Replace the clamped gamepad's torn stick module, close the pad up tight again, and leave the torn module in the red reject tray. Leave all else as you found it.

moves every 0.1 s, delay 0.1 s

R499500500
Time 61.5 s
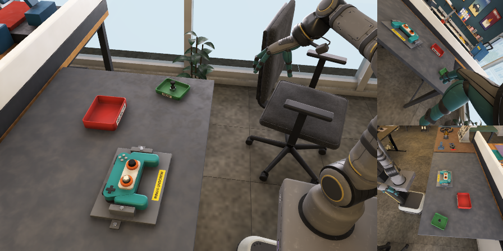C544 R566623427500600500403500526081t513490603i520589604m505589605e603581346

hold
Ri501500500
Rm501500500
Ri502500500m502500500
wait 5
R499497501
R499491501e500491500
R500482501e500482500
R500472501e500474500
R500466500e500471501
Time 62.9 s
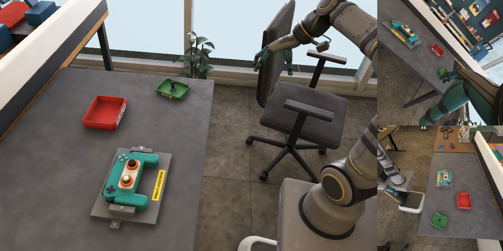C544 R566620427500600500403500526081t513490603i520589604m505589605e603578346

R499465500e500470500
R499467500e500470500
R499469500e500470500
R499473501e500470500
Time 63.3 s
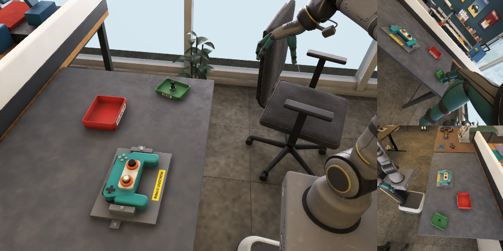C544 R566609427500600500403500526081t513490603i520589604m505589605e603569346

R499479501e500472500
hold
hold
hold
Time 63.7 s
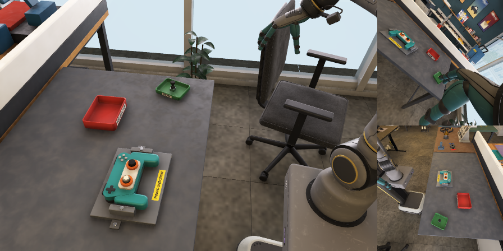C544 R566603427500600500403500526081t513490603i520589604m505589605e603562346

hold
hold
B502499501
B511494506
B524487513
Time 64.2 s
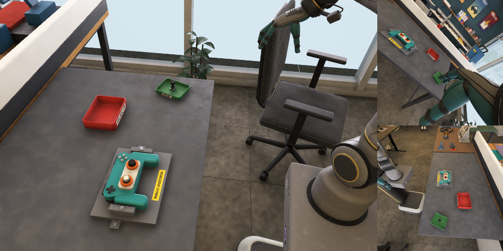C544 R566603427500600500403500526081t513490603i520589604m505589605e601562347

B537480520
B546475524
B551473527
B551473527
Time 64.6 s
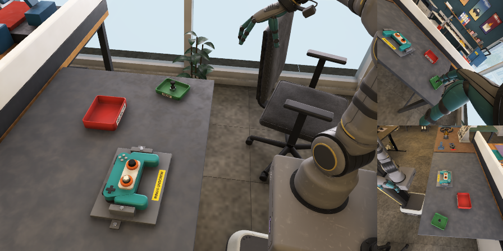C544 R547603437500600500402500520081t513490603i520589604m505589605e586562360

B546476524
B536481519
B523488513
hold
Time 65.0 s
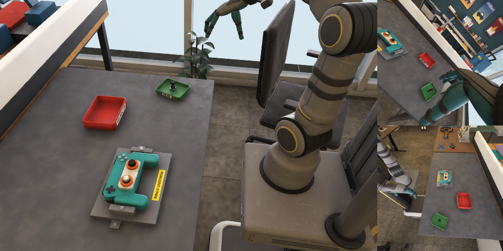C544 R526603446500600500401500514081t513490603i520589604m505589605e573562370

hold
hold
hold
hold
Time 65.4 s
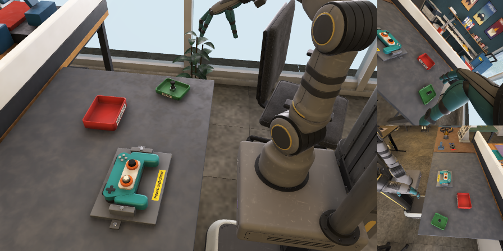C544 R526603446500600500401500513081t513490603i520589604m505589605e572562370

R495503495500505500500t500503501i500494501m500496500
R490507488500511500500t500509501i500488501m500491500
R480514476500522500500t500511501i500486501m500488500
R470521464500533500500t500512500i500489500m500488500
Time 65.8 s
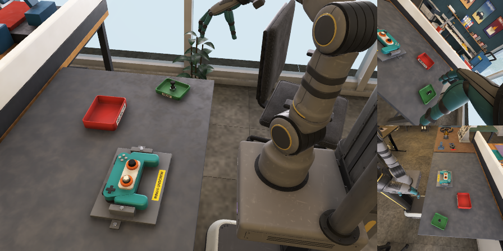C544 R524604444500600500402500519073t513496605i520579606m505583605e574562366

R461527453500543500500t500511500i500490500m500488500
R455531445500550500500t500510500i500496500m500490500
R452534441500554500500t500505500i500496500m500495500e491518439
R451535440501556500500t500504500m500497500e475522440
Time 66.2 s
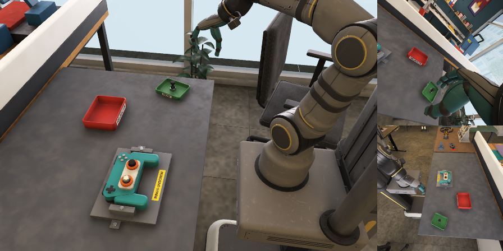C544 R513612430501600499419501559048t513509605i520569606m505569605e578565350

R450536440501556501500t500506499i500496499m500497499e460525443
R450538440501556501500t500501500i500499500m500499500e449530448
R450539440501557501500t500501500e441535454
R450540440500557500500t500499500e434541462
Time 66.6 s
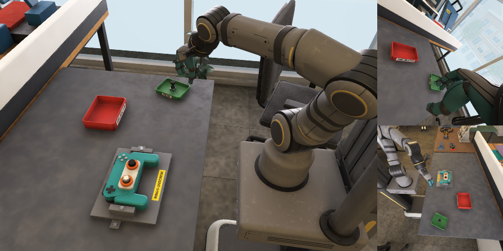C544 R498622411500600500465500594042t513512604i520566605m505567605e564574333

R450541439500557500500
R450541439499557500500
R450541439499557500500
R451541440499556500500
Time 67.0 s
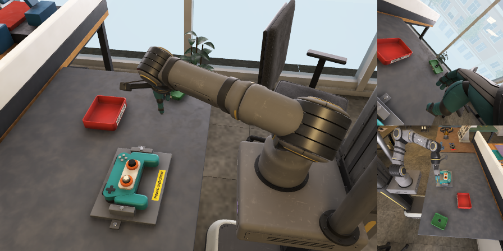C544 R483633393499600501525499597043t513512604i520567606m505567605e543588325

R453539442499553500500
R458536447498549500500e442536528
R467527457498539500500e455521532
R477518469498529500500e469510530
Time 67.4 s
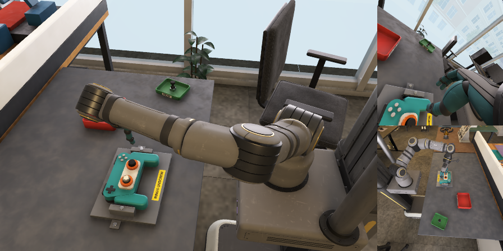C544 R469645376500600501572499569043t513512604i520567606m505567605e524601331

R486509482e482503521
R493503491
R497500496499503501500
hold
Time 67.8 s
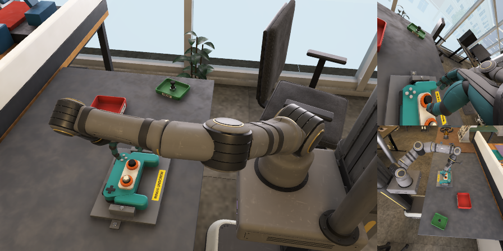C544 R464648370500600500584499554043t513512604i520567606m505567605e520602336

hold
hold
R501502501
R502506500
R502512500
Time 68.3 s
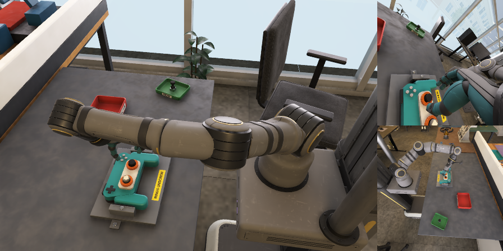C544 R464649369500600500585500553043t513512604i520567606m505567605e520602336

R503518499
R502522500
R502523500e500504497
R501520501e499501500
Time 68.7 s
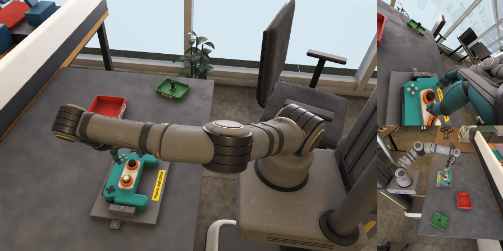C544 R465654369500600500585500553043t513512604i520567606m505567605e520604334

R500515501e499498502
R500509501
hold
hold
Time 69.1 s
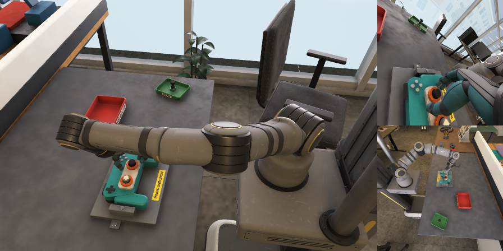C544 R465659369500600500585500553043t513512604i520567606m505567605e520603335

Rt500503500i500497500m500497500
Rt500505500i500495500m500495500
Rt500505500i500495500m500495500
Rt500504500i500494500m500495500
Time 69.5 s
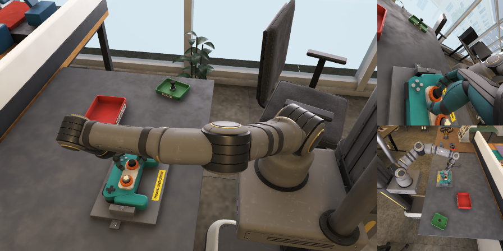C544 R465659369500600500585500553035t513515604i520563606m505563605e520603335

Rt500504500i500494500m500495500
R500500501i500499500m500495500
Rt500504500m500500499
Rt500504500m500501499
Rt500499500i500497499m500499499
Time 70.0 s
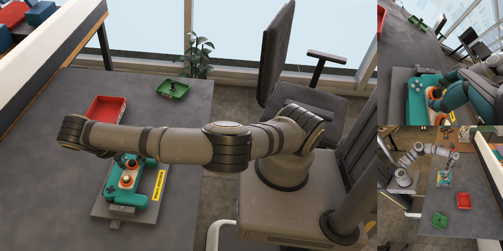C544 R465659369500600500585500553029t513519604i520561606m505561605e520603335

Rt500506499i499493499m500494499
Rt501513497i499489498m500490498
Rt501518495i499489497m500490497
Rt502519494i499489497m500490497
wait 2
R500500501500484500500
R500500501500466500500
R500499501500445500500e538478473
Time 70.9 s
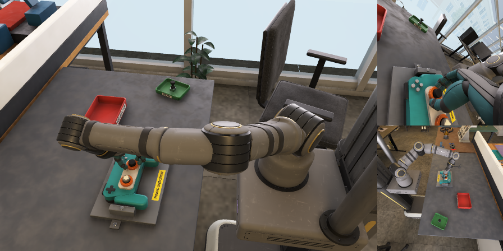C544 R465659369500600500581500559025t513522604i521559605m505559605e522602333

R500499501500431500500
R500499501500421500500
R500499501501417500500e562453490
R500499501501415500500
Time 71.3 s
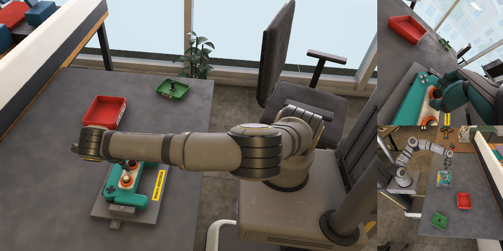C544 R465659369499600499525501597025t512521604i521559605m505559605e538592325

R501500501501415500500
R501500501501415500500
R501501501501417500500
R501501500501430501500
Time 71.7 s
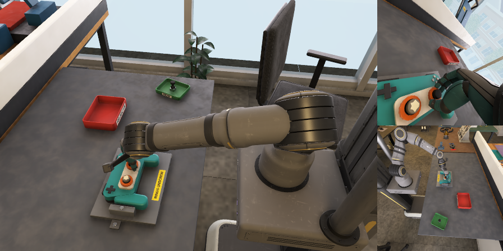C544 R465659369501600499440501580025t513520604i521558605m505558605e552574336

R500501500500446501500
R500500500500459501500
R500500500499465501500
R500500500499468500500
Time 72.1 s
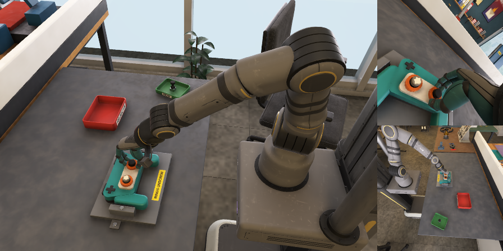C544 R466659369501600500406501533025t514521604i521558605m505558605e553565357

R500500501500470500500
R500500501500473500500
R500500501500476500500
R500500500499477500500
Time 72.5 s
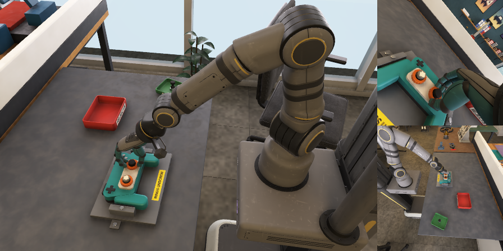C544 R466659369501600501400501502025t514521604i521559605m505558605e553564366

R499500500499477500500
R499500500499477501500
R499500500499478501500
R499500500499476500500e488504496
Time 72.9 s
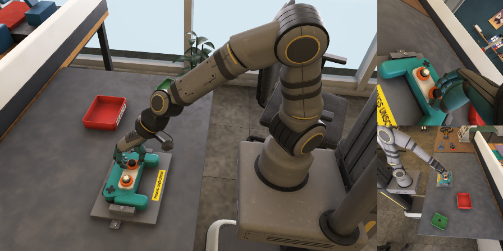C544 R466659369500600501402501478025t514521604i521559605m505559605e551564367

R499500501499461499500e475510488
R499500501499443499500e457520477
R498500501499428500500e440534469
R498500501499420501500e431548464
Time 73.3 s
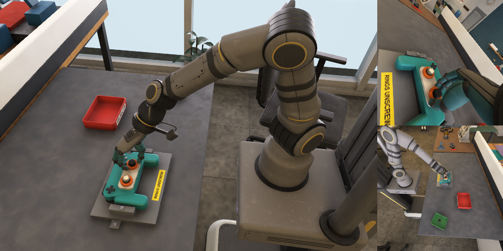C544 R466659369501600501420502440025t514521604i521559605m505559605e541568362

R498500501499416501500e429560467
R499500500499416500500t499518495e435565475
R500500500499422499500
R500501500499432498500t498514496i498491498m500493497
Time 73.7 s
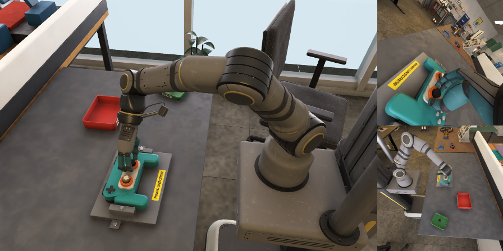C544 R465659369498600502493501400025t515521604i521559605m505558605e522585353

R500501501499453498500t499505499i499497500m500497499
R500501501499473498500t501500500i500501500m500500499
Rt501499500i500501500m500501500
Rt501498500i500502500m500501500
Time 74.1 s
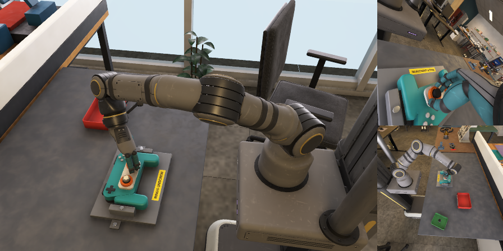C544 R465659369499600501541501409028t515520604i521561605m505560605e517592354

Rt500498500i500502500m500502500
Rt500495500i500505500m500505500
Rt499495500i500503500m500505500
Rt498496500i499502500m500503500
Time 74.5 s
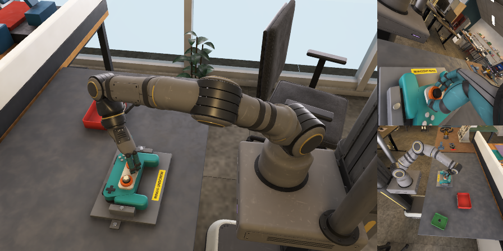C544 R465659369500600500543500410035t515517604i521564605m505564605e516592354

Ri499500500
hold
R500501500
R500502500
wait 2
R500500501
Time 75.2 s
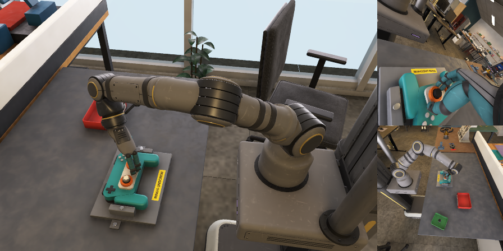C544 R465659369500600500543500410039t513514604i520565605m505565605e516592354

R500498501500502500500t499500500m500499500
R500498500500516500500
R500498499500533500500
R500498499500553500500
R501499500500568500500
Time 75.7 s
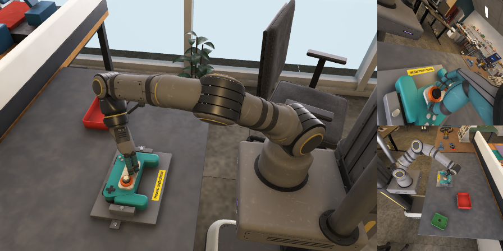C544 R465659369500600500519500402038t513514604i520565605m505564605e519589353

R501499500500578500500
R501499501500583500500
R501499501499584500500
R502500501499585500500e556481462
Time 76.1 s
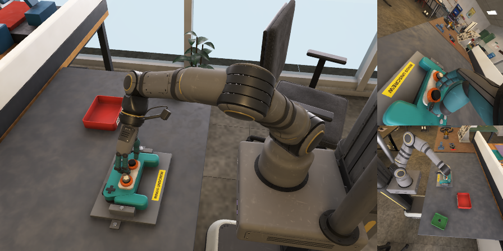C544 R465659369501600501440501420038t513514604i520565605m505564605e532579346

R502500501500585500500
R502500501500584501500
R501499501501580501500e543530438
R499499501501575502500
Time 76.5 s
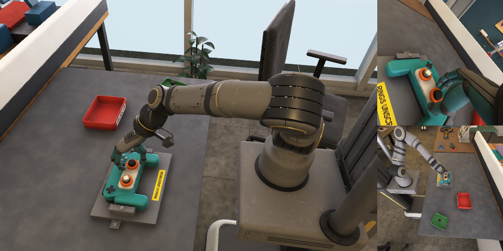C544 R466659369503600499400503496038t513514604i520565605m505564605e548579331

R497498500502571502500
R497498500502569502500e508588441
R498499499502571501500e496584458
R499500500502576501500e485560479
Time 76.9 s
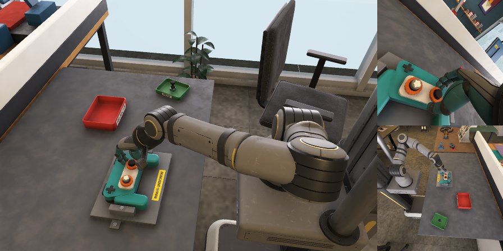C544 R465659368502600498423502564039t513514604i520565605m505565605e552602313

R499501502502581500500e470530500
R499500503502584500500e456503518
R499500504503586500500e445488532
R499499503503586500500e437489542
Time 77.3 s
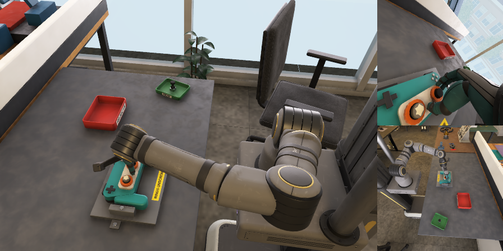C544 R465659368501600498498502600038t513514604i520565605m505564604e541608315

R499499503502584500500m500500501e437491550
R499498502501576500500e444493552
R499498502500564500500t501503500i500496500m500499500e455492550
R500498501500543499500t501505501i500495500
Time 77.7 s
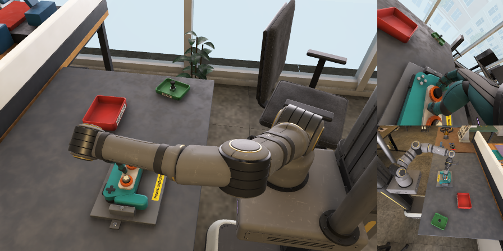C544 R465659369499600500572500570039t512514604i520564605m506566606e524605329

R500498501i500495500m500499500
Rt501504500i500499500
Rt500505500i500501500
Rt500505500
